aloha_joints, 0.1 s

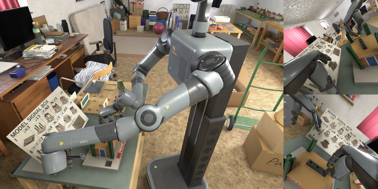R joints 31 26 -68 106 -2 -94 95, 501 -16 157, 6 0 -100, 93 -36 6, 2, tips 17 36 123, 24 54 124, 6 55 124, -14 42 56. L joints 58 20 -24 28 92 -74 -88, 683 126 155, 3 -27 -96, -13 95 -27, 96, tips 17 13 122, 29 -106 123, 6 -107 125, -18 -107 121. Torso joints 781. Base. Camera 475 682 829, -20 -80 -57, -97 23 1
[1.019, 0.352, -0.416, 0.492, 1.610, -1.297, -1.534, 1.00, 0.017, 0.013, 0.122, 0.029, -0.106, 0.123, 0.006, -0.107, 0.125, -0.018, -0.107, 0.121, 0.541, 0.453, -1.180, 1.853, -0.042, -1.644, 1.664, 0.02, 0.017, 0.036, 0.123, 0.024, 0.054, 0.124, 0.006, 0.055, 0.124, -0.014, 0.042, 0.056, 0.781, 0.000, 0.000, 0.000]

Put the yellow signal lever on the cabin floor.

[1.020, 0.352, -0.416, 0.491, 1.610, -1.297, -1.535, 1.00, 0.017, 0.013, 0.122, 0.029, -0.106, 0.123, 0.006, -0.107, 0.125, -0.018, -0.107, 0.121, 0.538, 0.451, -1.185, 1.840, -0.047, -1.633, 1.668, 0.00, 0.017, 0.050, 0.119, 0.024, 0.049, 0.122, 0.006, 0.045, 0.119, -0.013, 0.042, 0.056, 0.781, 0.000, 0.000, 0.000]
